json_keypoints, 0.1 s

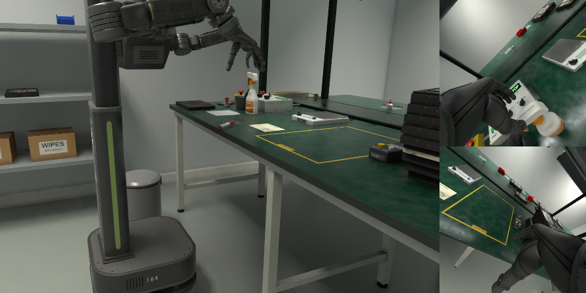R 255 -483 1038, 0 1 -100, 97 -26 0, 81, tips 13 -10 103, 18 89 104, 3 90 105, -11 90 102, -24 88 86. L 691 243 1009, -1 0 -100, -100 4 1, 42, tips 12 -12 105, 18 -67 105, 4 -67 105, -11 -67 102, -23 -68 92. Camera -255 -1441 1088, 39 88 -27, 91 -41 1
{"right": {"points": [254.8, -483.4, 1158.0, 206.3, -469.9, 1038.0, 303.5, -495.7, 1038.0], "thumb": [12.6, -10.4, 103.3], "index": [17.7, 89.0, 104.3], "middle": [3.3, 89.6, 105.3], "ring": [-10.5, 89.9, 102.2], "little": [-23.7, 87.9, 85.8]}, "left": {"points": [691.7, 243.2, 1128.5, 659.8, 244.3, 1008.8, 721.9, 241.7, 1008.3], "thumb": [12.2, -12.2, 104.6], "index": [17.5, -66.8, 105.0], "middle": [3.9, -67.1, 104.9], "ring": [-10.6, -66.8, 101.7], "little": [-23.2, -68.3, 91.6]}}

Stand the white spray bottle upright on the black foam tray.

{"right": {"points": [254.8, -483.5, 1158.0, 206.4, -470.1, 1037.9, 303.6, -495.8, 1038.0]}, "left": {"points": [691.8, 243.1, 1123.6, 659.9, 244.1, 1003.8, 721.8, 241.5, 1003.3], "thumb": [12.2, -12.4, 104.5], "index": [17.6, -67.0, 105.0], "ring": [-10.5, -67.0, 101.7], "little": [-23.2, -68.0, 91.6]}}
